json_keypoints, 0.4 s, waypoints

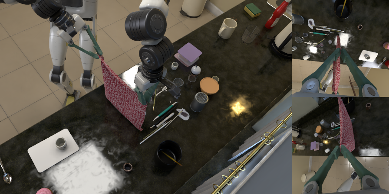R 416 260 286, 12 66 -74, 74 -56 -38, 1. L 595 462 289, 3 -2 -100, 71 -70 3, 1. Camera 1053 414 1065, -52 6 -85, -8 99 12
{"right": {"points": [401.2, 180.7, 374.7, 408.1, 266.1, 290.1, 423.9, 254.1, 282.0]}, "left": {"points": [591.0, 464.2, 409.4, 602.0, 454.5, 289.8, 587.0, 469.3, 289.1]}}

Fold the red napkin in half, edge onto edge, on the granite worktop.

{"right": {"points": [428.8, 162.5, 352.2, 436.5, 239.9, 260.3, 451.3, 227.9, 253.7]}, "left": {"points": [611.8, 440.0, 379.2, 629.5, 426.5, 260.8, 615.2, 440.6, 258.8]}}
